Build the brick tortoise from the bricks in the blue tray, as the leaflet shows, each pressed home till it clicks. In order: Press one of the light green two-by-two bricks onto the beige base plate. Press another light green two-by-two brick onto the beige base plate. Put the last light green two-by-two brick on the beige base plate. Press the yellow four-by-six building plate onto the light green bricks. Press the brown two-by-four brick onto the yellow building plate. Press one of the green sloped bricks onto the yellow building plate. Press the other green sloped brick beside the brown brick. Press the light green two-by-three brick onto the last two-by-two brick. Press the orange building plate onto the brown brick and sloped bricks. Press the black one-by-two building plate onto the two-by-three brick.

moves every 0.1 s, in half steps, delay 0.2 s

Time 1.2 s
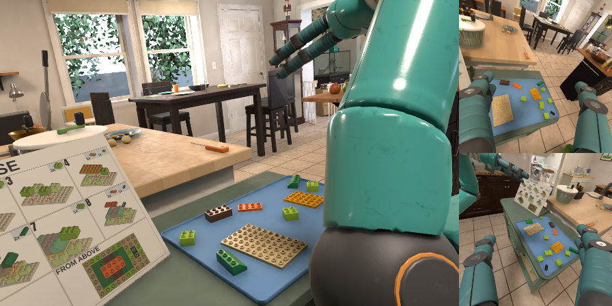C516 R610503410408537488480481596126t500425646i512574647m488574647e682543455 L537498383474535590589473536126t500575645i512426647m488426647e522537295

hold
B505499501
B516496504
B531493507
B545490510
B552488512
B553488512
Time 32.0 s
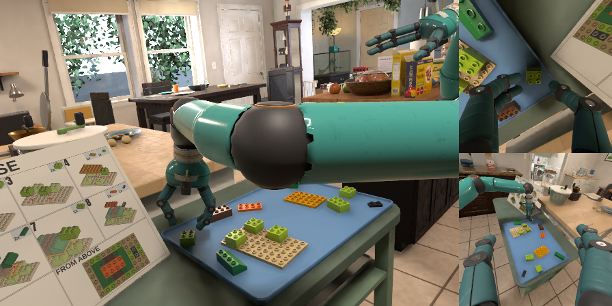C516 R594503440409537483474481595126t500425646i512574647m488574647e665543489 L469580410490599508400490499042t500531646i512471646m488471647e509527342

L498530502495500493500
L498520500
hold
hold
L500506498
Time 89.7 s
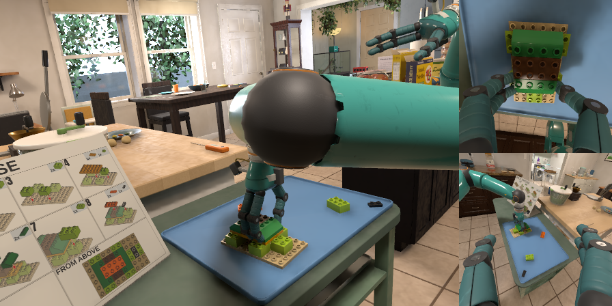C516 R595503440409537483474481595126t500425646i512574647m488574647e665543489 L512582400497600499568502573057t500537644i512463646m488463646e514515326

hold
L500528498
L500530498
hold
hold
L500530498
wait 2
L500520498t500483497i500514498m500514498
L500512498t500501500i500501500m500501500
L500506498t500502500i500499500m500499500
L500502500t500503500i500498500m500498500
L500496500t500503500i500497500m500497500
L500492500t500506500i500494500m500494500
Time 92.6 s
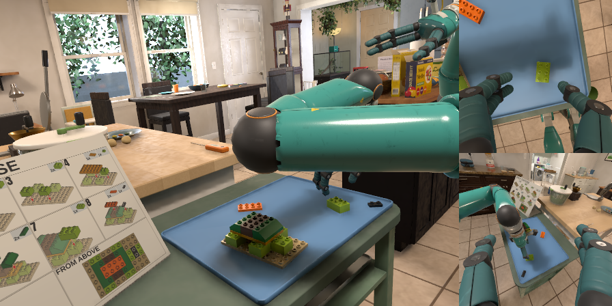C516 R594503441409537483474481595126t500425646i512574647m488574647e664543489 L560575431486595529591501541073t500546645i512456646m488455647e511530367

L502508502500500500500
L500500500
hold
L500502502496500499500t500495501i500505501m500504500
L493510511483500494500t500487501i500512501m500512500
L487518520470500489500t500488500i500512500
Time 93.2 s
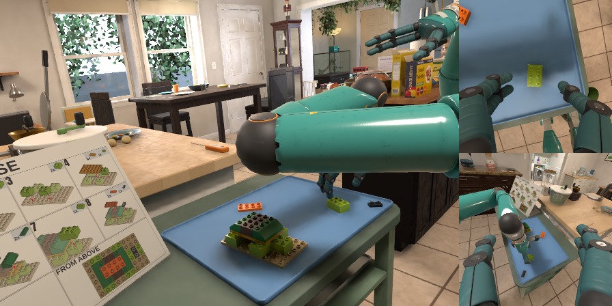C516 R594503440409537483474481595126t500425646i512574647m488574647e664543489 L561577433486595529591501541073t500546645i512456646m488455647e512531369

L490514516477500491500t500489500i500512500m500512500
L496508507489500495500t500495499i500504499m500504499
L497516505483500494500t500485497i500511498m500511498
L493532511471500491500t500495499i500503499m500504499
L496538509477500493500t500488497i500510498m500510498
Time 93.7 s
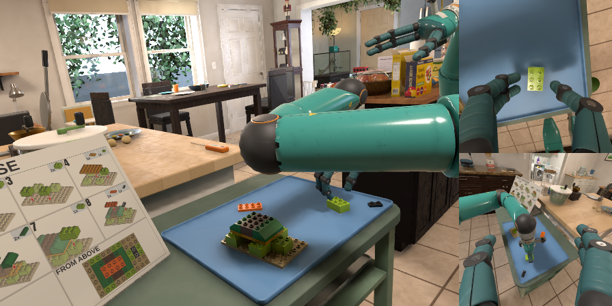C516 R594503440409537483474481595126t500425646i512574647m488574647e664543489 L560581435492599511592502540045t500531645i512469646m488469647e514534375

L499532504t500506501i500497501m500498501
L500518500
L500508498
L500504500t500504501
hold
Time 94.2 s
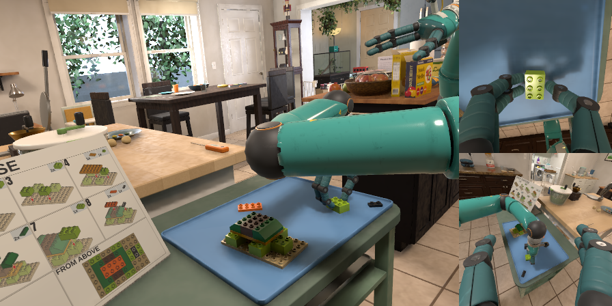C516 R594503440409537483474481595126t500425646i512574647m488574647e664543489 L559588436497600498592504540038t500528645i512472646m488473646e515537378

hold
hold
Lt500492500i500508500m500508500
Lt500488500i500511500m500512500
Lt500488500i500512500
Lt500496499i500503499m500504499
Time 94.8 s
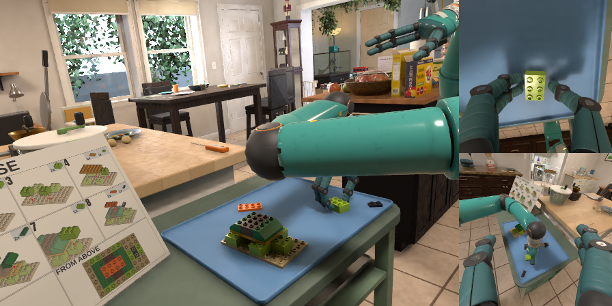C516 R594503440409537483474481595126t500425646i512574647m488574647e664543489 L559588437497600498592504540031t500525646i512476646m488477647e515537378

Lt500486494i500510496m500511496
Lt500474487i500519492m500520491
Lt500470484i500523491m500523490
Lt500471485
L500492500t500471486i500524491m500525490
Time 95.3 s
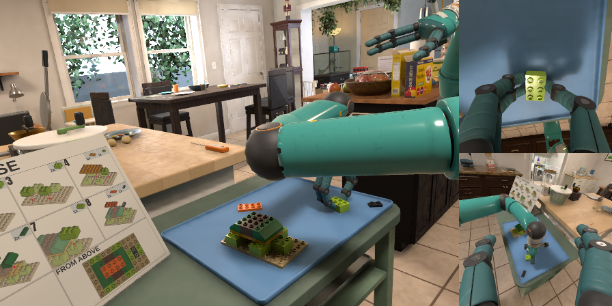C516 R594503440409537483474481595126t500425646i512574647m488574647e664543489 L559588437497600499592504540025t500521645i512479646m488479646e515537378

L500478500
L495460493508498502500
L486442482519494504500
L470440462529490509500
L450450439534484512500
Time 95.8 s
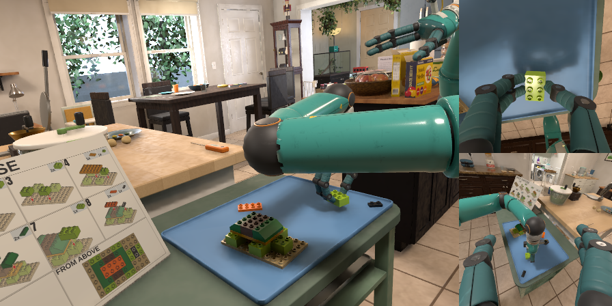C516 R594503441409537483474481595126t500425646i512574647m488574647e664543489 L558580435495600505591502542025t500521644i512478646m488479646e513533374

L435466426529480509500
Re500498500 L430480420511478505500e493446361
L428490420496476499500
L426494422487474493500
L426496422480476489500
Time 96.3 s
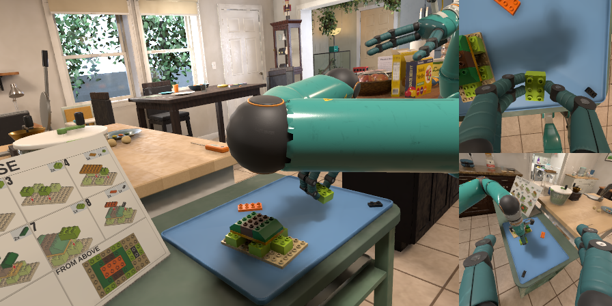C516 R594503440409537483474481595126t500425646i512574647m488574647e665543489 L541572416486597521581500558025t500521644i512478646m488479646e510520340

L425500423474478486500
L428506428474482486500
L439514435480486489500
L457522453487492493500
L480532479
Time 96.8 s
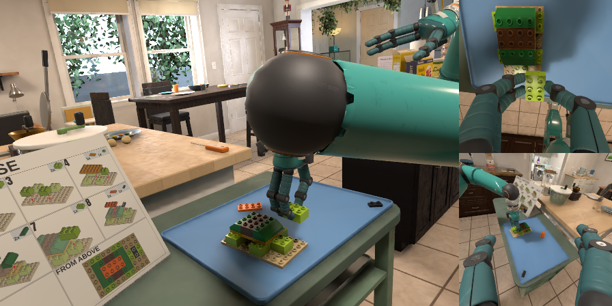C516 R594503440409537483474481595126t500425646i512574647m488574647e665543489 L522573395496600499569504572025t500521644i512478646m488479646e516510321

L495530497
L502520502
L502512500
hold
L500504500
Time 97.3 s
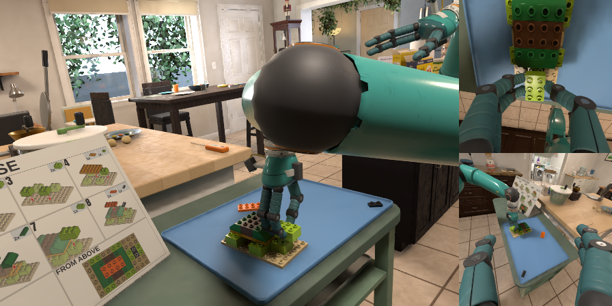C516 R594503440409537483474481595126t500425646i512574647m488574647e664543489 L520579392497600497568504573025t500521644i512478646m488479646e517510321

hold
hold
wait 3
L495504503498500502500
L492506506498502502500
hold
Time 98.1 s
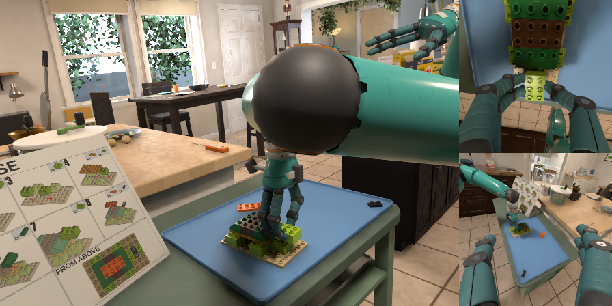C516 R594503440409537483474481595126t500425646i512574647m488574647e665543489 L520580392497600496568505573025t500521644i512478646m488479646e516511321

L500502502
L500502500
L500504500t500472487i500525490m500525489
hold
L500502500
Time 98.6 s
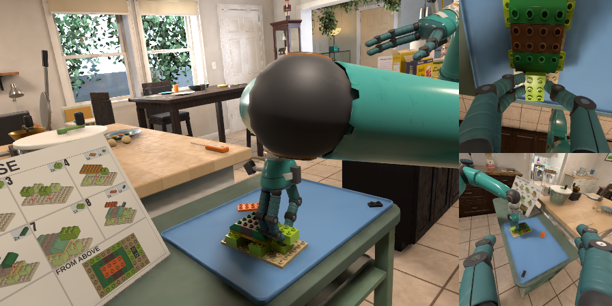C516 R594503440409537483474481595126t500425646i512574647m488574647e665543489 L519581393496600496569506572025t500521644i512478646m488479646e516512322

L500504500
L500508500
L500512500
L500514500
L500520500
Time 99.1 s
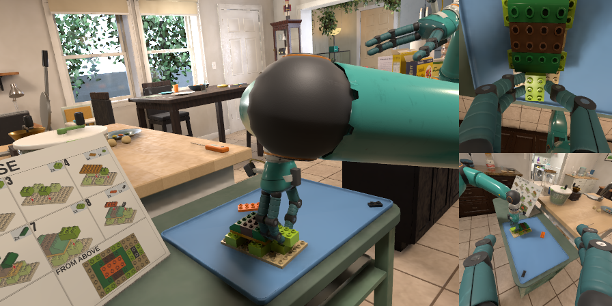C516 R594503440409537483474481595126t500425646i512574647m488574647e665543489 L519582393496600496569506572025t500521644i512479646m488479646e516512322

L500522500
L500520498t500471486i500524491m500524491
hold
L500520498
hold
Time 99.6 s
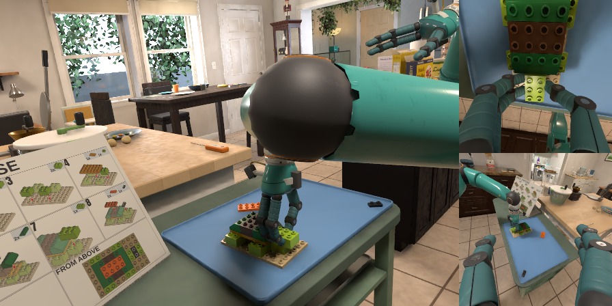C516 R595503440409537483474481595126t500425646i512574647m488574647e665543489 L519583393496600496569506572025t500521644i512478646m488479646e515512322

hold
L500514498t500485494i500513496m500513496
L500508498t500500501i500501500m500501500
L500504498t500501500i500499500m500499500
L500502500t500502500i500498500m500498500
L500500500t500503499i500497500m500497500
L500496500t500506500i500494500m500493500
L500480500t500508500i500493500
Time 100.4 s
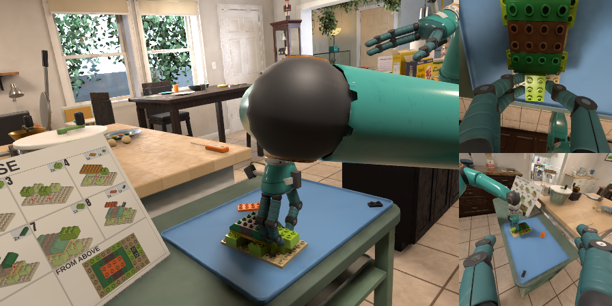C516 R594503440409537483474481595126t500425646i512574647m488574647e664543489 L519583393496600496569506572030t500523645i512476646m488476646e515512322

L499464504502502502500t500506501i500495500
L495456523507508506500
L490458545513514513500
L486470562523524524500
L486486573531532534500
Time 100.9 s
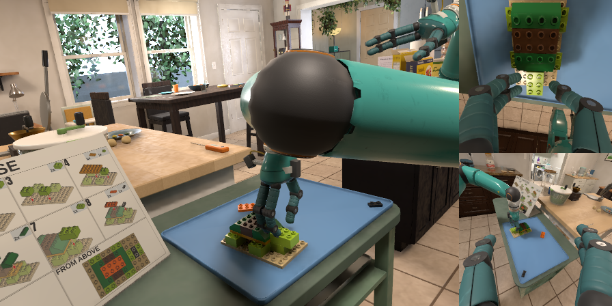C516 R594503440409537483474481595126t500425646i512574647m488574647e665543489 L518575397493600500572505570044t500531645i512470646m488470646e515512323

L483496582529540533500e491512521
L482498590520546529500e485524540
L476502595504548519500
L474504597488548508500
L472506594475544494500
